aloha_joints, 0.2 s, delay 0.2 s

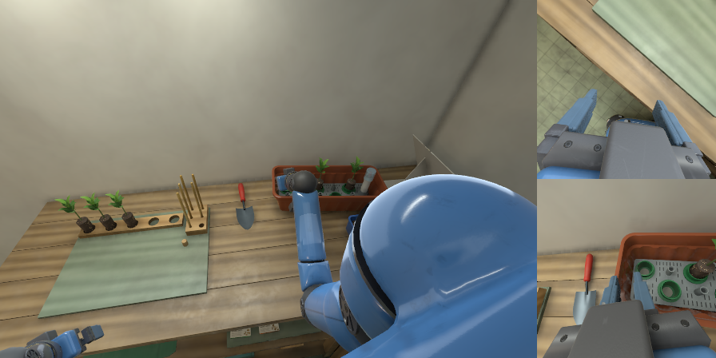R joints 34 12 110 9 -73 -9, 570 -504 173, 71 -30 -64, -39 -92 -1, 25. L joints 1 0 133 1 -108 -1, 469 221 148, 42 0 -91, 0 -100 0, 94. Torso joints 661. Base. Camera 95 -52 792, 57 -46 -68, -62 -78 0
[0.019, -0.004, 2.320, 0.010, -1.877, -0.016, 1.00, 0.588, 0.211, 1.927, 0.152, -1.279, -0.159, 0.26, 0.661, 0.000, 0.000, 0.000]

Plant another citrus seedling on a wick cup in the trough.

[0.019, -0.005, 2.321, 0.010, -1.877, -0.016, 1.00, 0.527, 0.203, 1.926, 0.132, -1.267, -0.137, 0.26, 0.661, 0.000, 0.000, 0.000]
